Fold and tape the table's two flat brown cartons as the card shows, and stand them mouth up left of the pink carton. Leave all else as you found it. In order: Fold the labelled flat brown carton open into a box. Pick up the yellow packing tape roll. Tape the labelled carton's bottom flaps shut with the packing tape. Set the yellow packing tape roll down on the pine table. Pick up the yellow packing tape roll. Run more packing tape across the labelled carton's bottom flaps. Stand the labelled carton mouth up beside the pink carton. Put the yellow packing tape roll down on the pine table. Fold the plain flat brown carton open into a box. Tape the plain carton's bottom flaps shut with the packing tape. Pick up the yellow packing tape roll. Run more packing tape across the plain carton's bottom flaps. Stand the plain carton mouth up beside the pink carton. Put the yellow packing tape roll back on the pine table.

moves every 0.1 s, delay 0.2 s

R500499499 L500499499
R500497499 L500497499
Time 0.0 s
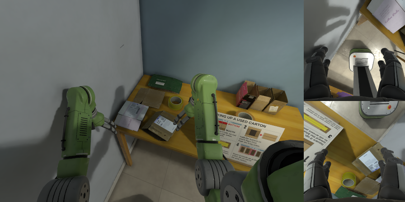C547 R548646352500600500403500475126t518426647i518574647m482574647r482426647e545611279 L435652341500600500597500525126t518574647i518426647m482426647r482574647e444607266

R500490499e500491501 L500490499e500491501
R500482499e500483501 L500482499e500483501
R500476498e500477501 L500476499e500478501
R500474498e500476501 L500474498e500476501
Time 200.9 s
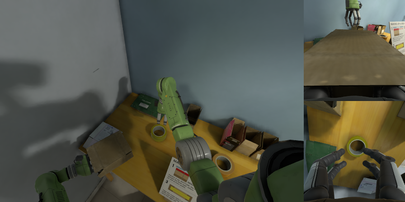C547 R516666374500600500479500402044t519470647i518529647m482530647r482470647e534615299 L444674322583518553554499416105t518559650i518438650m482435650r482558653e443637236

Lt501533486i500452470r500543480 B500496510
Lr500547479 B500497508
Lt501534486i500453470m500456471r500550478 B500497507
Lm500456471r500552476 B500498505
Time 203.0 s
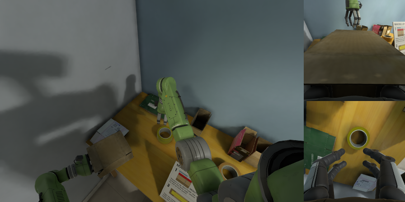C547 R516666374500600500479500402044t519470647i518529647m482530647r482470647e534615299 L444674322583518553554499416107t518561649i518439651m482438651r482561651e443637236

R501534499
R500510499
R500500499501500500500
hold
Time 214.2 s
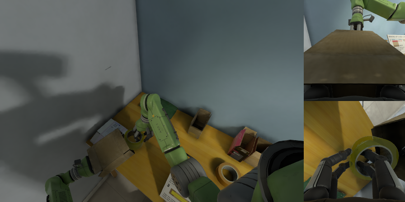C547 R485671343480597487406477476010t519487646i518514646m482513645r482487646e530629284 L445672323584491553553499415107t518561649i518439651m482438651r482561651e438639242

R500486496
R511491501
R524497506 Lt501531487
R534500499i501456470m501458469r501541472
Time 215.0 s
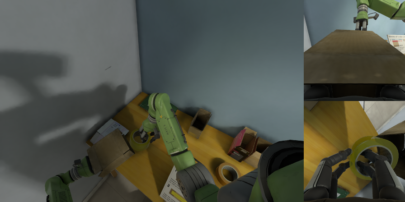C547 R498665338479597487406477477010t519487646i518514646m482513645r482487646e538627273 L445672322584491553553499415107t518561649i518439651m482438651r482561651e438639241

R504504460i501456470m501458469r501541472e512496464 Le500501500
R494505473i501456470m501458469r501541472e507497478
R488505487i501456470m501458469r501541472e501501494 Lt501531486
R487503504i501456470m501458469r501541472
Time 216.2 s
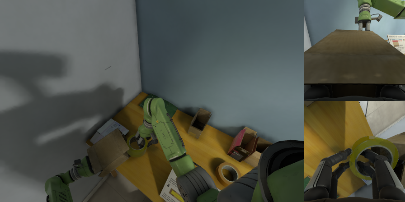C547 R488668336481597486411477460010t519487646i518514646m482513645r482487646e533625277 L445672323584491553553499415107t518561649i518439651m482438651r482561651e439639241

R480504489i502456470m501458469r502541472
R488503487i502456470m501458469r502541472
R496501489i502456470m501458469r502541472
R502500495i502457470m501458469r502541472 Lt501530487
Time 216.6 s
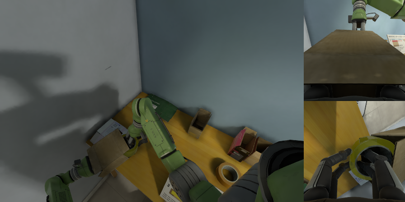C547 R477670336480597487413477457010t519487646i518514646m482513645r482487646e529627280 L445672322585491553553499415107t519561649i518439651m482438651r482561651e439639241

R505498503i502457470m502458469r502541472
R512495514t498529483i502456470m502458469r502541472
R519492523i502456470m502458469r502541472 Lt501529488
R523491527498508499500i502456470m502458469r502541472
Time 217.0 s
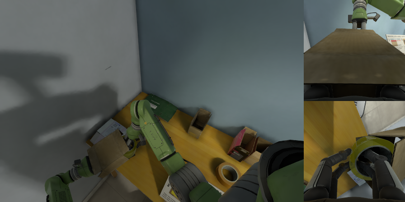C547 R476670335480597487413476458010t519487646i518514646m482513645r482487646e529627280 L445672323585491552552499415107t519563649i518440652m482439652r482562651e438639242

R524490528496519498500t499530483i502456470m502458469r502541472
R518492531497517498500i502456470m502458469r502541472 Lt500529488
R506494534i502456470m502458469r502541472
R495496536i502456470m501458469r502541472
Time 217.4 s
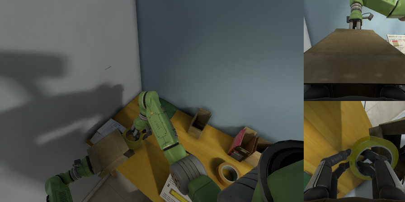C547 R485667346479597487407476471011t518487646i518514646m482513645r482487645e530624287 L445672323584491553553499415107t519562649i518439652m482439652r482562651e439639241

R486497535500501500500i502456470m501458469r502541472
R479498529499509499500i502456470m501458469r502541472
R474499521497519498500i501456470m501458469r501541472
R471502512498516498500i501456470m501458469r501541472
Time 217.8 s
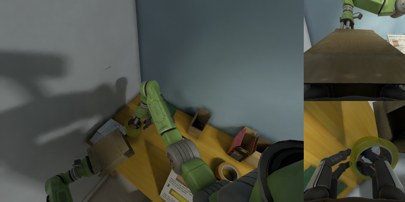C547 R484665362480597486405477477011t518487646i518514646m482513645r482487645e525619300 L445672323584491553553499415107t519562649i518439652m482439652r482562651e439639241

R471504505500507500500i501456470m501458469r501541472
R479503497i501456470m501458469r501541472
R490502490i501456470m501458469r501541472
R504500484i501456470m501458469r501541472
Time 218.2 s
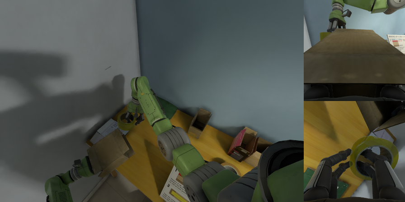C547 R471667369480597486402480497011t518487646i518514646m482513645r482487645e518615308 L445672322584491553553499415107t519562649i518439652m482439652r482562651e439639241

R516498480i501456470m501458469r501541472
R522498476i501456470m501458469r501541472e515510478 Le499501501
R521498471i501456470m501458469r501541472 Lt500529487
R514500467i501456470m501458469r501541472
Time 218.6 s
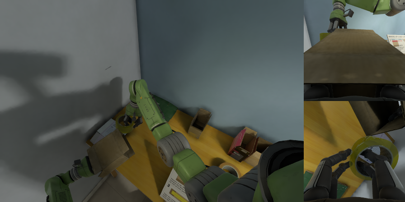C547 R474667362479597487402479497011t518487646i518514646m482513645r482487645e522620300 L445672322584491553553499415107t519562649i518439652m482439652r482562651e439640241

R505502464i501456470m501458469r501541472
R497503466i501456470m501458469r501541472
R491504470i501456470m501458469r501541472
R486505477
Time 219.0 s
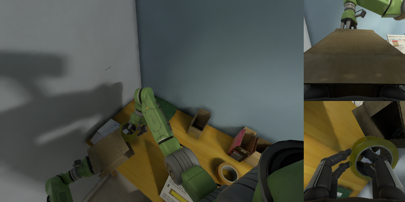C547 R478668350479597488402479497011t518487646i518514646m482513645r482487645e526625291 L445673323584491553553499415107t519562649i518439652m482439652r482562651e439640241

R483504484
R485503491 Lt500529488
R490501498
R497499500i501457470m501460471r501543471
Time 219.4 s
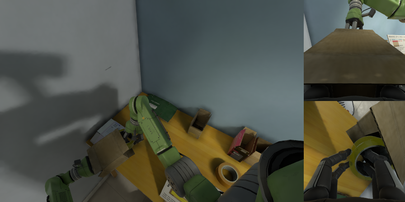C547 R473670340480597488402479497011t518487646i518513646m482512645r482487646e526628285 L445673323584491553554499416107t519561649i518439652m482438651r482561652e439640241

R505497500
R518495503
R529492508
R534494512501499498500 L501499499499502502500t499531487
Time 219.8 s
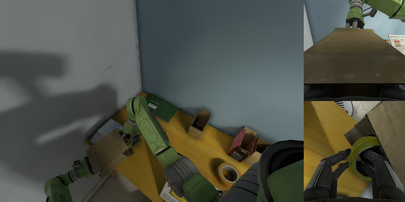C547 R473670340479597487402479497011t518486646i518513646m482512645r482486646e526628285 L445673323583491554555499416107t519560650i518438651m482437651r482560652e440640240

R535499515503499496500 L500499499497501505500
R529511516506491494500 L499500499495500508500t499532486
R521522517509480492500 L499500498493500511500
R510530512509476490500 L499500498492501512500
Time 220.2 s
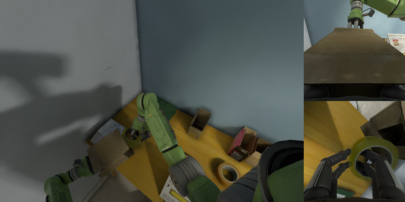C547 R487669346483598490402483494011t518486646i518513646m482512645r482486646e530627285 L445673323585497553553499415107t519560649i518438651m482437651r482560652e440640239

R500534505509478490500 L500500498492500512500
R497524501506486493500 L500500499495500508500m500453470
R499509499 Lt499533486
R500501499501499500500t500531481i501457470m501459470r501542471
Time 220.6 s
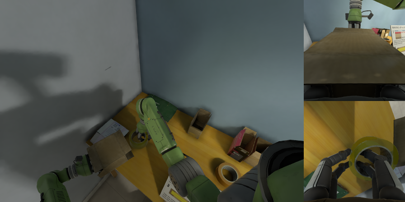C547 R490681351498600498406497465011t518486646i518513646m482512645r482486646e528629285 L445674322584515552553498415107t518560649i518438651m482437651r482560652e443638237

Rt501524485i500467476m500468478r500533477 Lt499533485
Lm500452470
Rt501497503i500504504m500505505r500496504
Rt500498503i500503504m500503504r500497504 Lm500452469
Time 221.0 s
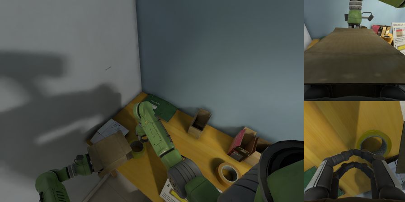C547 R490684351500600500408500460000t518494643i518503642m482504641r482495642e528630284 L445674322584518552553499415107t519561649i518438651m482437651r482560652e443638237

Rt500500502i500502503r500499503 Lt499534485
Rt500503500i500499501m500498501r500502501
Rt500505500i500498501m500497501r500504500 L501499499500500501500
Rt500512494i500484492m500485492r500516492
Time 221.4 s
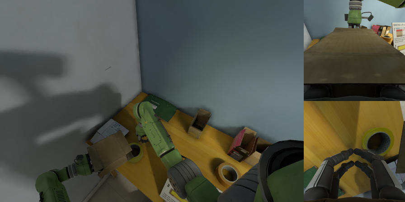C547 R490684351500600500408500460000t518492647i518506646m482507646r482493647e528630284 L445674322584518552553499415107t518561649i518438651m482437651r482560652e443638237

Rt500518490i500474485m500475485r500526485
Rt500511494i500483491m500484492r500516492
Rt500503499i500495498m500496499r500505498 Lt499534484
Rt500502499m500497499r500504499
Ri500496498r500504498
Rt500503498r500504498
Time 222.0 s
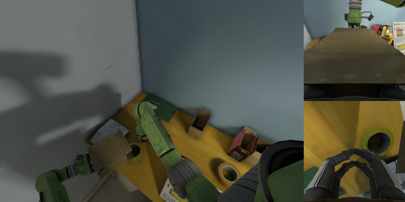C547 R490684351500600500408500460000t518493646i518506646m482506646r482494646e528630284 L445674322583519552553499415106t518561649i518438651m482437651r482560652e443638237

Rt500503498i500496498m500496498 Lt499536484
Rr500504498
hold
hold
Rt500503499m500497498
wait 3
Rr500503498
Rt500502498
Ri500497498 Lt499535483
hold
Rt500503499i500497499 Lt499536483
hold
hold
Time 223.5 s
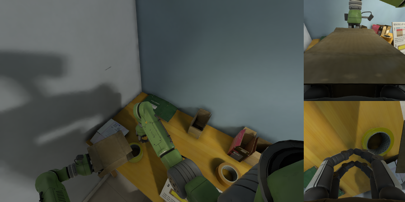C547 R490684351500600500408500460000t518492645i518505646m482507646r482494646e528630284 L445674322583519552553499415104t518559649i518440652m482439651r482561651e443638237

R491498496t500490501i500512501m500510501r500489501 L491500493
R481496492t500484501i500517501m500516501r500484501 L482500487
R477495491t500481501i500521501m500520501r500480501 L478499486
R478496491500499500500t500484500i500518500m500518500r500482500 L480499487
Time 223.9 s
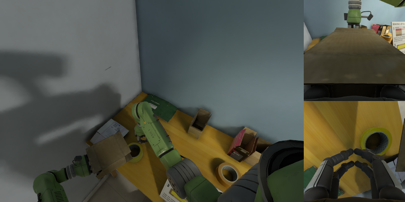C547 R486683349500600500408500460013t518485647i518513647m482513646r482486646e526630284 L440674319583519552553499415106t518561649i518440652m482439651r482561651e442638237

R478496492 L488499492t499536483
R480496492m500506500r500494500
R488496495t500499500i500502500 L501499499
Lt499535482
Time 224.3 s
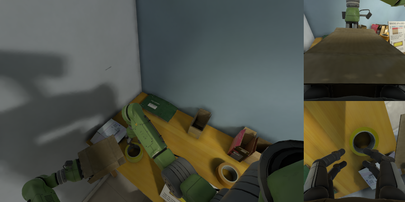C547 R476681346500600500409500460045t518469647i518530647m482530646r482470646e522629285 L435674316583519552553499415107t518562649i518439652m482438651r482561651e440637238

hold
Rt500501500i500499500m500499500r500501500
hold
Lt499538482
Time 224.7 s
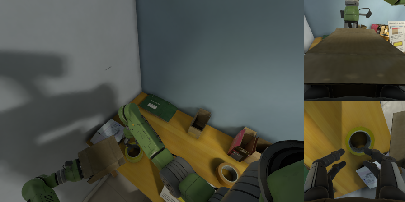C547 R475681346500600500409500460046t518469647i518531647m482531646r482469646e522628285 L435674316583519552553499415103t518560649i518441652m482440652r482563651e440637238

R496502506500490500500e500501501 Lt499539482e498496502
R490505519500473500500 Lt499540482
R484507528500461500500 Lt499539481
R481507530500457500500 Lt499537481
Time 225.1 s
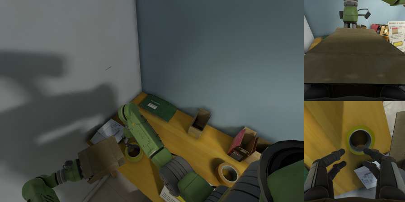C547 R473683350500600500418500443044t518470647i518530647m482530646r482470646e519628289 L435674316583519552553499415106t518563649i518441652m482440652r482563651e439636238

R479507528501457501500
R476507525501457501500
R474507523501457501500
R472506522501458501500
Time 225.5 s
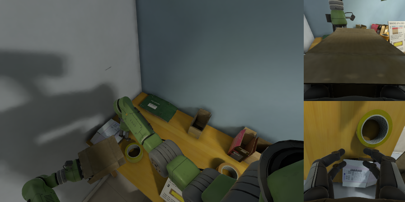C547 R463687362501600499469499405044t518470647i518530647m482530646r482470646e510619301 L435674316583519552553499415107t518564649i518441652m482440652r482563651e440636238

R477505516501467501500 Lt500536481
R488502508501483501500
Lt500535481
hold
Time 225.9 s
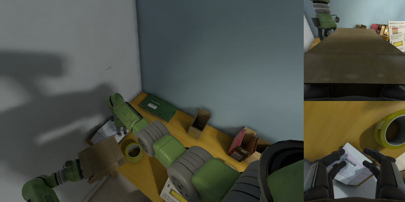C547 R454689369501600499514499401044t518470647i518530647m482530646r482470646e501608310 L435674316583519552553499415106t518564649i518441652m482440652r482563651e440636238

R502498499501500501500
R502499499
Lt499539481
R501499499 Lt499540481
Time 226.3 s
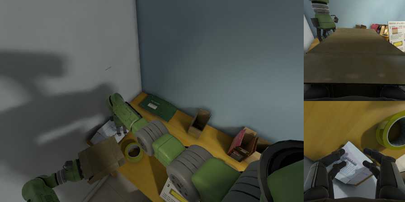C547 R454689369500600500515500401044t518470647i518530647m482530646r482470646e501608310 L435674316583519552553499415102t518561649i518442653m482440652r482563651e440636238

hold
Lt500539480
hold
hold
R502499499
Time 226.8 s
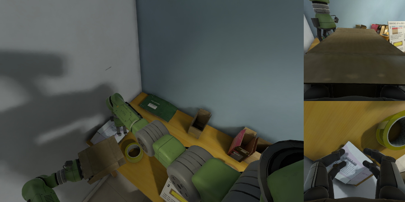C547 R454689369500600500515500401044t518470647i518530647m482530646r482470646e501608310 L435674316583519552553499415106t518564649i518442653m482440652r482563651e440636238

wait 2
R512499488500518500500
R522499476500537500500
R528500469500546500500 Lt499536480
R528499469500548500500
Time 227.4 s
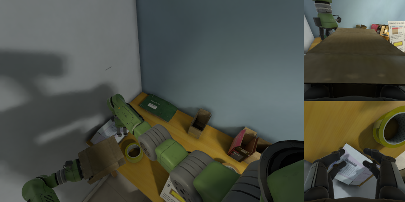C547 R457689366500600500497500400044t518470647i518530647m482530646r482470646e503611307 L435674316583519552553499415106t518564649i518442653m482440652r482563651e440636237

R529500469499548500500
R528501470499548500500
R527501470499549499500 Lt500540480
R527501469499549499500
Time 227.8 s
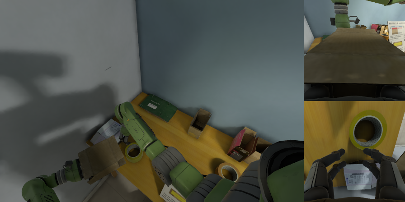C547 R470689352499600501426500433044t518470647i518530647m482530646r482470646e518628290 L435674316583519552553499415103t518562649i518442653m482441652r482564651e439636238

R527500470499549500500 Lr500547470
R527501470499548500500
R519509479499532499500
R508520491499513499500
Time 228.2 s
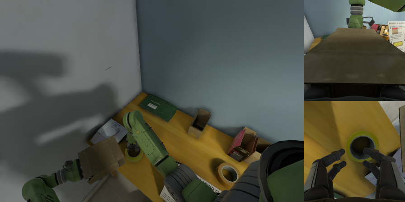C547 R481689339499600501400499500044t518470647i518530647m482530646r482470646e528636277 L435674316583519552553499415107t518565649i518442653m482441652r482563651e440636238

R502525498
R501526500
R501522500
R501516499t500502500i500498500m500499500r500501500
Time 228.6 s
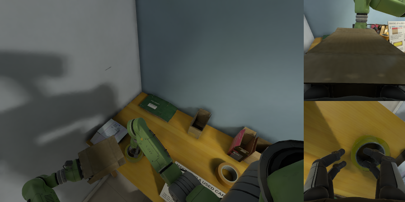C547 R483697337500600500401500511044t518470647i518530647m482530646r482470646e529638275 L435674316583519552553499415107t518565649i518442653m482441652r482563651e439636238

R501508498t500505500i500495500m500495500r500505500
Rt500505500i500495500 Lt499537480
R501500499t500505500i500495500m500495500r500505500
Rt500505500i500495500m500495500r500505500 Lt499536480
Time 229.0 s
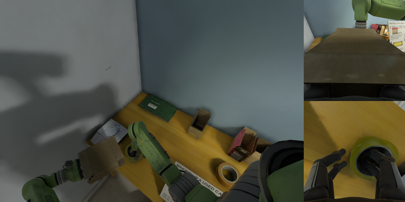C547 R483703337501600500401501511038t518473647i518527647m482528646r482472646e530639275 L435674316583519552553499415107t518565649i518442653m482440652r482563651e440636238

Rt500505500i500495500m500495500r500505500
Rt500505500i500495500m500495500r500505500 Lr500547470
Rt500505500i500495500m500495500r500505500
Rt500505500i500495500m500495500r500505500
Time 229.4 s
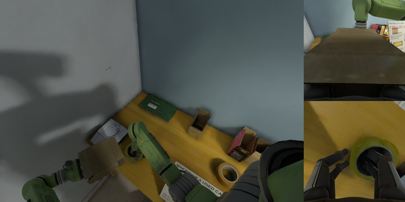C547 R483704337500600500401500511026t518479647i518522647m482522646r482478646e530640275 L435674316583519552553499415104t518563649i518442653m482441652r482563651e440636238

Rt500505500i500495500m500495500r500505500 Lt500539480
Rt500505500i500500499m500495500r500505500
Rt500505500i500501500m500495500r500505500 Lr500547470
Rt500501500i500498500m500499500r500501500 Lr500548470
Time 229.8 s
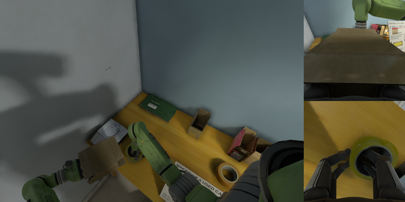C547 R483703337500600500401500511016t518485647i518517647m482516647r482484646e530640275 L435674316583519552553499415106t518564649i518443653m482441652r482563650e440636238

Rt500510495i500482493m500484493r500514494
Rt500522488i500465482m500468482r500530483
Rt500529482i500458473m500460473r500539474
Rt500522488i500467482m500468482r500531482
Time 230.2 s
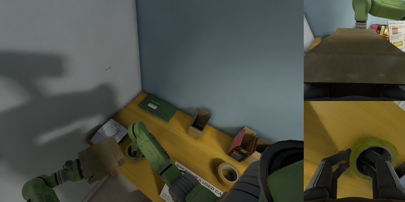C547 R483704337500600500401500511012t518487646i518516646m482514646r482486646e530640275 L435674316583519552553499415106t518565649i518443653m482441652r482564650e440636238

R501494499m500469483r500530483
R501489500500499500500
R503488508500490500500 L505499503
R506489517500478501500 L511499507
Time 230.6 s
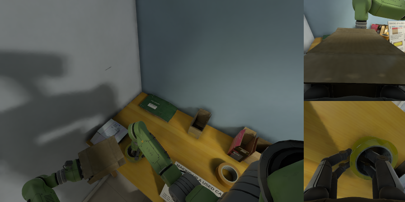C547 R484702337501600500401501510011t519488646i518515646m482514646r482487645e530639275 L435674316583519552553499415106t518565649i518443653m482441652r482564650e440636238

R508490522500472501500t500524487i500463479m500465479r500534480 L514499510
R509491522500470500500t500527484i500460475m500462475r500537476 L514499510
R508490522501470500500t499530481i500457470m500458471r500541472 L514499510501499500500
R509491521501472500500 L514499509
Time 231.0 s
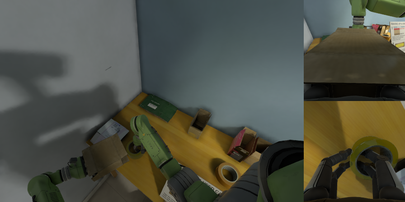C547 R486698344500600499402500478011t519488646i518515646m482514646r482487645e529637279 L439674320584519552553499415106t518565649i518443653m482441652r482564650e441637238

R506493514500481500500t499529482 L510499505500499500500
R503496505500492500500r500540473 Lt499536481
hold
hold
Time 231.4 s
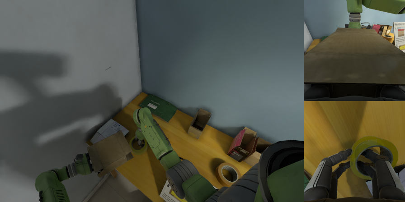C547 R489695352500600500416500446011t519489645i518515646m482514646r482488645e527634285 L444674323583519553554499416107t518565649i518442653m482441652r482563651e442637237

R500499499
Lt499536481
R500499499 Lt499535481
R499500499
hold
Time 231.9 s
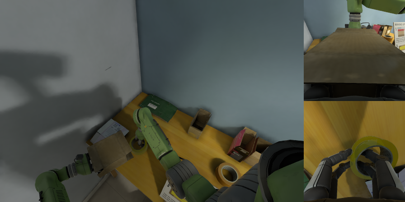C547 R489695352501600500416500446011t519489645i518515646m482514646r482488645e527634285 L444674323583519553554499416107t518565649i518442653m482441652r482563651e443637237

hold
hold
R503492499 L501499500
R504486498500499501500 L501499500500500499500
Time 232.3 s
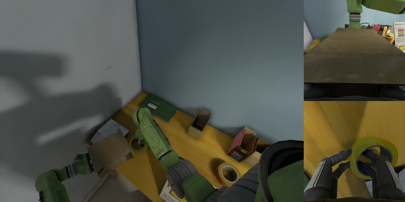C547 R488696352501600500416500446011t519489645i518515646m482514646r482488645e527634285 L444674323583519553554499416106t518564649i518442653m482441652r482563651e443637237

R494489494500494501500
R483494491500489500500
R484489494500487500500 L501500499
R490480499500486500500
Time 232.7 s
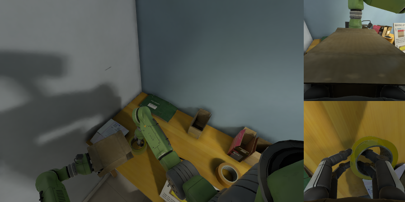C547 R486692350500600500419500441011t519489645i518515646m482514646r482488645e527633284 L444674323583518553554499416106t518564649i518442653m482441652r482563651e442637237

R492477500500486500500
R491480498499487500500
R488483497499487501500
R486486496500486501500
